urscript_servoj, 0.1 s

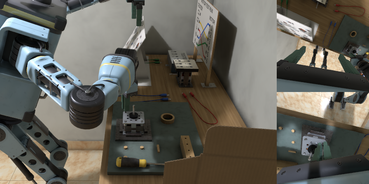R joints 92 59 -71 128 81 -96 -130, 389 -255 112, 1 0 -100, -29 96 0, 7. L joints 129 13 -71 80 -78 114 -108, 482 46 376, 0 0 -100, 0 -100 0, 110. Torso joints 437. Base. Camera 232 -1248 734, 18 86 -48, 98 -19 3
servoj([1.5996, 1.0380, -1.2455, 2.2341, 1.4168, -1.6773, -2.2774]) # right
rq_move(238) # right
servoj([2.2504, 0.2337, -1.2374, 1.4036, -1.3531, 1.9951, -1.8789]) # left
rq_move(0) # left
set_torso([0.437])
set_base([0.000, 0.000, 0.0000])

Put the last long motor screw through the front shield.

servoj([1.5882, 1.0384, -1.2507, 2.2323, 1.4030, -1.6674, -2.2803]) # right
rq_move(255) # right
